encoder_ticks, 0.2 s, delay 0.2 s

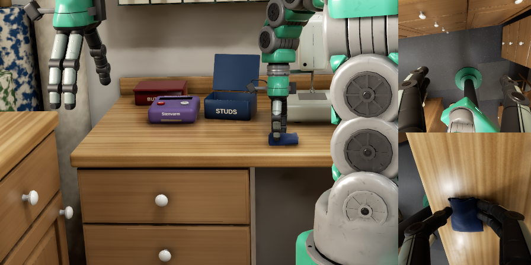R joints -21 23 9 8 1 30 41, 738 -70 24, -17 12 -98, 78 -59 -21, 45, tips 0 -31 146, 12 31 146, -12 31 146. L joints 42 2 6 23 -12 27 97, 335 536 310, 0 0 -100, 75 -67 0, 126, tips 0 75 145, 12 -74 147, -12 -74 147. Camera -598 789 530, 86 -41 -30, -44 -90 -4
1810,2305,2153,2138,2057,2385,2515,45,0,-31,146,12,31,146,-12,31,146,2524,2065,2114,2315,1914,2358,3154,126,0,75,145,12,-74,147,-12,-74,147

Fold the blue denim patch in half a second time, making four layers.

1815,2346,2169,2072,2155,2463,2490,47,0,-32,146,12,32,146,-12,32,147,2524,2065,2114,2315,1914,2358,3154,126,0,75,145,12,-74,147,-12,-74,147
